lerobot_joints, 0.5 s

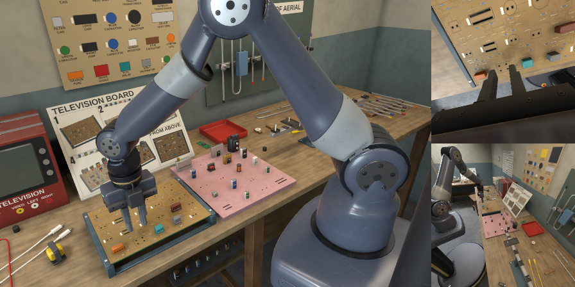R joints -31 47 84 0 49 48, 470 252 72, 0 0 -100, -28 -96 0, 24. Torso joints 525. Base. Camera -31 540 564, 57 -67 -47, -78 -63 -4
{"j1.pos": -31.5, "j2.pos": 46.6, "j3.pos": 84.0, "j4.pos": 0.4, "j5.pos": 49.1, "j6.pos": 47.6, "grip.pos": 22, "t1.pos": 524.7, "forward.pos": 0.0, "left.pos": 0.0, "turn_left.pos": 0.0}

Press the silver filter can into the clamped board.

{"j1.pos": -18.7, "j2.pos": 40.2, "j3.pos": 97.1, "j4.pos": 0.2, "j5.pos": 42.6, "j6.pos": 34.9, "grip.pos": 22, "t1.pos": 524.7, "forward.pos": 0.0, "left.pos": 0.0, "turn_left.pos": 0.0}
